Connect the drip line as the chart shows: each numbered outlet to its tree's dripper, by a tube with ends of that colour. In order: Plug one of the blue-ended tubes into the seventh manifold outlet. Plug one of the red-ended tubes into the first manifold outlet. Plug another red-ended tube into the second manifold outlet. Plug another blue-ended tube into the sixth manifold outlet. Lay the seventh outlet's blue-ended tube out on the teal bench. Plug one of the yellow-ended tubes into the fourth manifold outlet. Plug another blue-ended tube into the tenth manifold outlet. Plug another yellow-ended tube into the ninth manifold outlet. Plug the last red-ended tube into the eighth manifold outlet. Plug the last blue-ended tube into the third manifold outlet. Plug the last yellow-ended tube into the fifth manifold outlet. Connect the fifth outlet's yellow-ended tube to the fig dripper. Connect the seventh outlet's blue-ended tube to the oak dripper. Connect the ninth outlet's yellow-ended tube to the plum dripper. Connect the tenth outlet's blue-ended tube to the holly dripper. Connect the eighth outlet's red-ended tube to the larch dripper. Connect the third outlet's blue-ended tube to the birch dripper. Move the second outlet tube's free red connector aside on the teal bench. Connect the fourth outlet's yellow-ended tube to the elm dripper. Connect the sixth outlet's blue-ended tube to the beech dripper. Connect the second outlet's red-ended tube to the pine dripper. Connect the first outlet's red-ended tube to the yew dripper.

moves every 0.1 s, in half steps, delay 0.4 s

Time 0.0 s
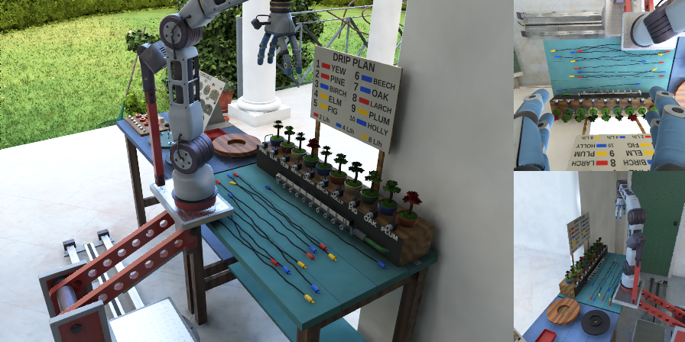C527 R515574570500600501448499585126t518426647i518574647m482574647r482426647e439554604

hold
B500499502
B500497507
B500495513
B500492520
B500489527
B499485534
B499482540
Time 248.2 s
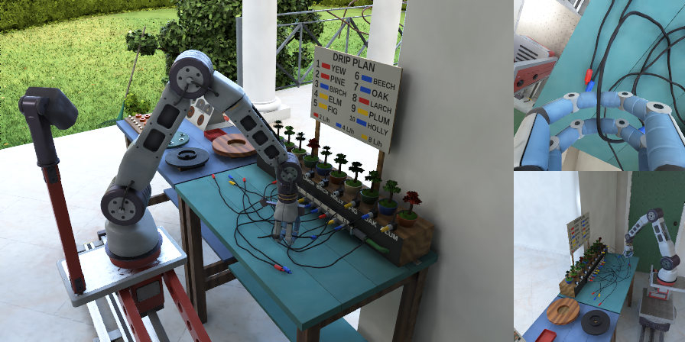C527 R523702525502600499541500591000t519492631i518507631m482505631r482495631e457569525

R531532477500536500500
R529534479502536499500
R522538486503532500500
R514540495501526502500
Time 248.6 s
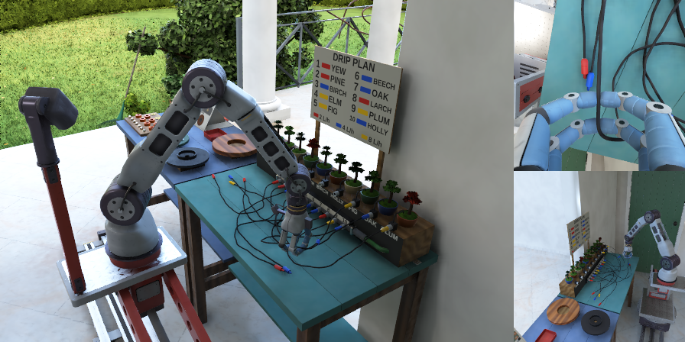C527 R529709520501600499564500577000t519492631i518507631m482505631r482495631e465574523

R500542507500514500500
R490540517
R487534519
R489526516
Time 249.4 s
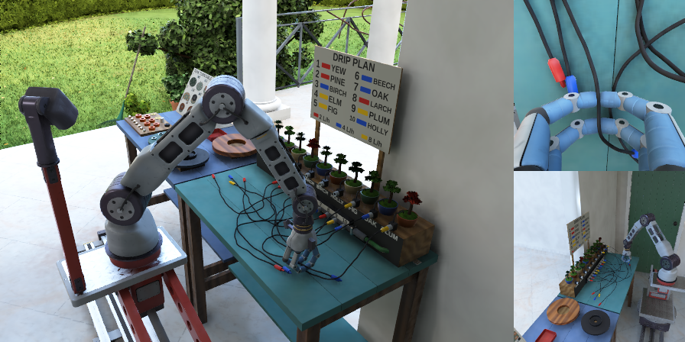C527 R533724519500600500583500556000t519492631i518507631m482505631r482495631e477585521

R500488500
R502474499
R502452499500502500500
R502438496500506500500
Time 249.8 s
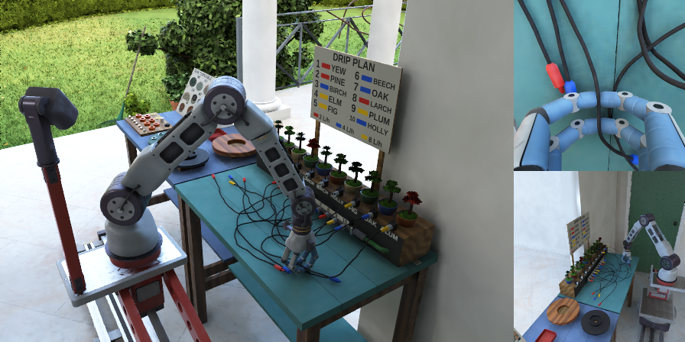C527 R533725520500600500584500555000t519492631i518507631m482505631r482495631e478585522

R501438492500512500500
R502454486500520500500
R501476482500528500500
R503498480501530502500
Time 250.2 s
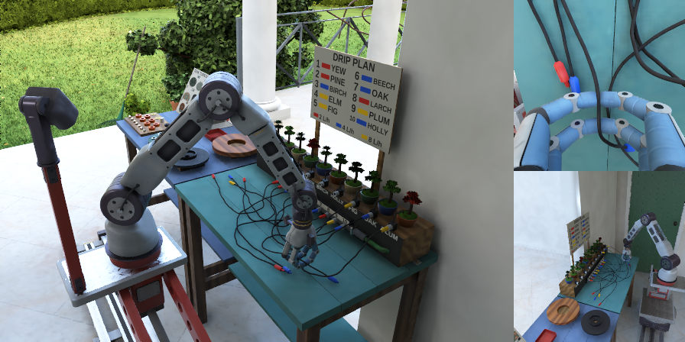C527 R533718520500600500584500554000t519492631i518507631m482505631r482495631e475582522

R503520483501524502500
R502534486500516500500
R499540496
R498542507
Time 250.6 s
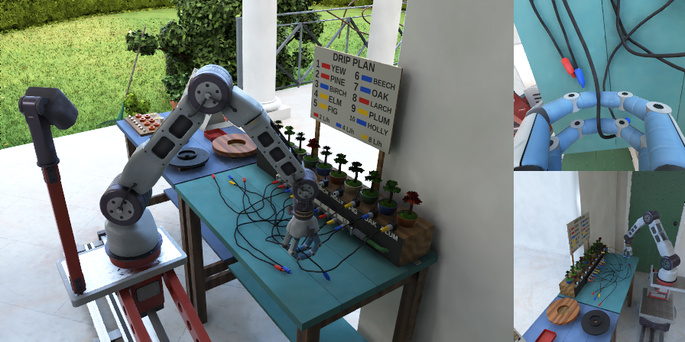C527 R533710516500600500592500540000t519492631i518507631m482505631r482495631e469577521

R495540516500502500500
R494538519
R496532518
R496524515
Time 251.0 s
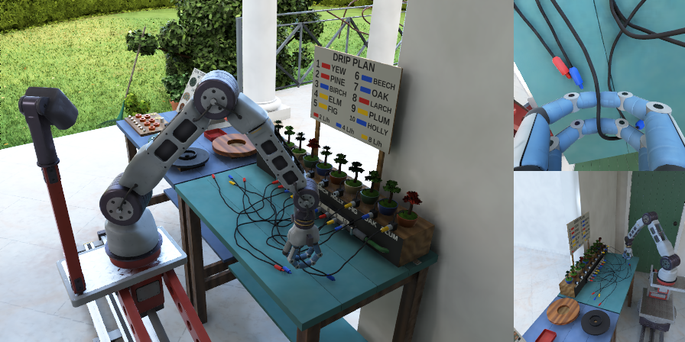C527 R533717514500600500595500531000t519492631i518507631m482505631r482495631e473581519

hold
R498504501
hold
R500500500
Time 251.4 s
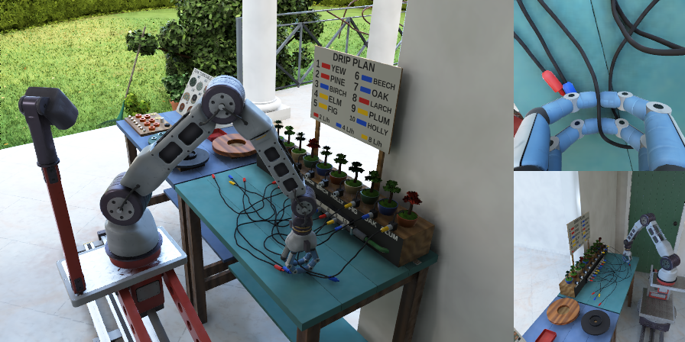C527 R532724518500600500596500530000t519492631i518507631m482505631r482495631e477585521

hold
R500498500
R500490500499498498500
R500478500
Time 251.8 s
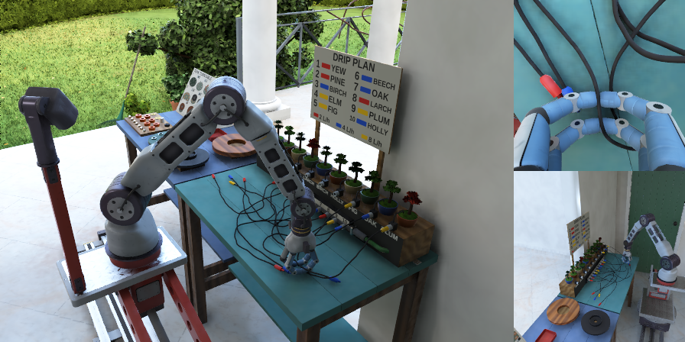C527 R532725519500600500595500530000t519492631i518507631m482505631r482495631e478585521

R500456500496498498500
R499438498494498499500
R499426498492498499500
R499424498492498499500
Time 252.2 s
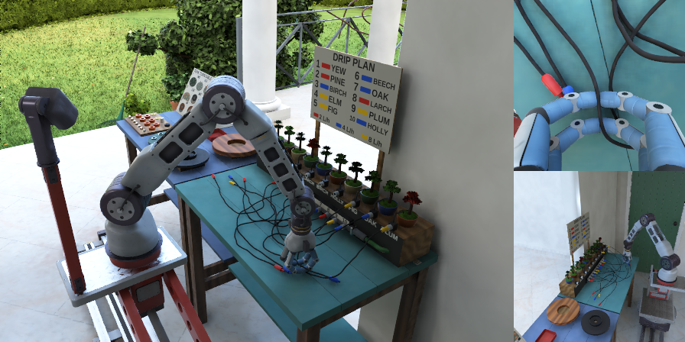C527 R532724519501600500595499531000t519492631i518507631m482505631r482495631e477585521

R498426497493498498500
R496434491494498499500i500482489
R494456485
R493480483
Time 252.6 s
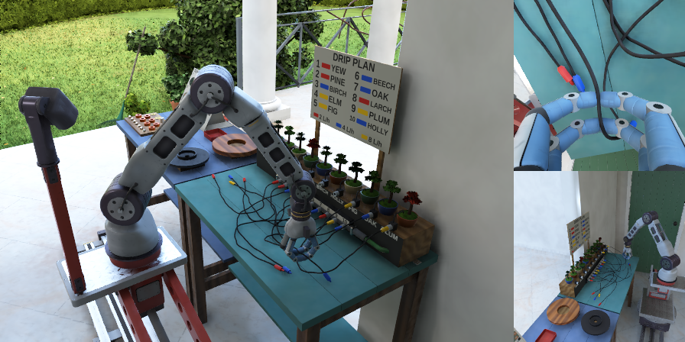C527 R532711518502600495595500532000t519492631i518507631m482505631r482495631e470578523

R496496488500500500500
R498500494
hold
R500500500
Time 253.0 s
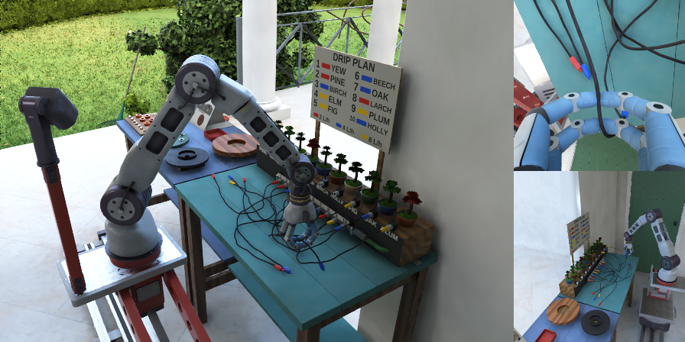C527 R531699516503600492594500533000t519492631i518507631m482505631r482495631e461572523

hold
R501498502
R506494508499498498500
R513484515499494498500
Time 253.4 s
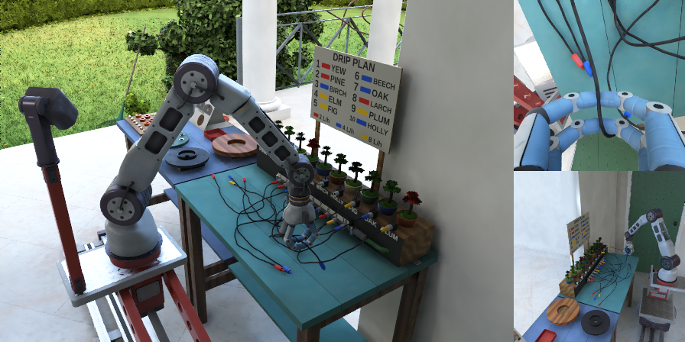C527 R530699515503600492594500533000t519492631i518507631m482505631r482495631e460571522

R523470525500490500500
R525454531497490500500
R512440523493494498500
R490436507493502498500
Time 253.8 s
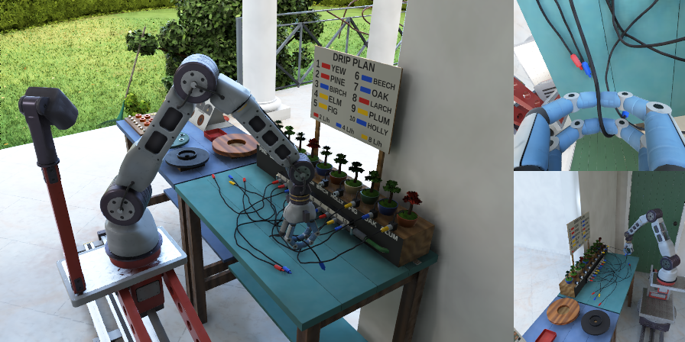C527 R531698516503600492594500534000t519492631i518507631m482505631r482495631e460571523

R463462487496514498500
R445500473499520498500
R459538471503516500500
R482562479505510504500
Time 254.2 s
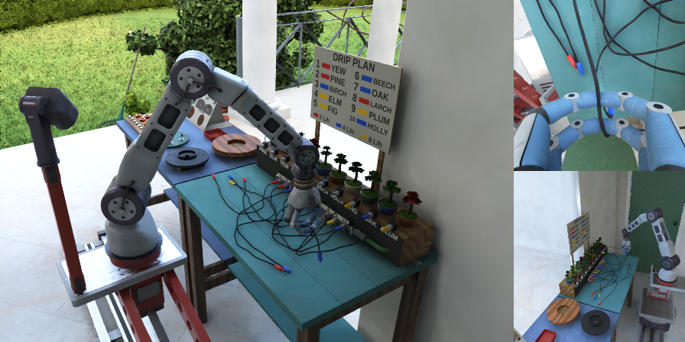C527 R535687521505599489592500539000t519492631i518507631m482505631r482495631e457569525

R501572484506506505500
R510566490507502502500
R511550494506500501500
R505530496
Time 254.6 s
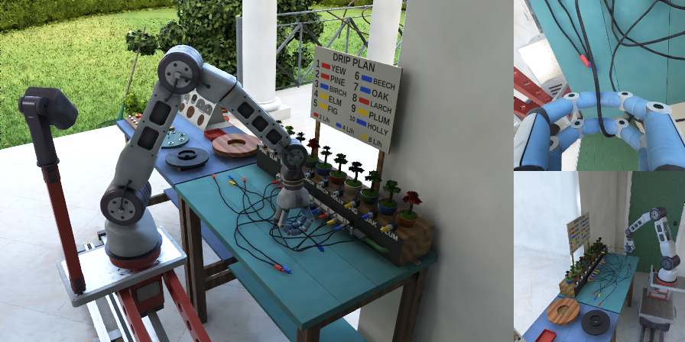C527 R526689516504599489596500528000t519492631i518507631m482505631r482495631e451566524

R502512499
hold
hold
R500500500
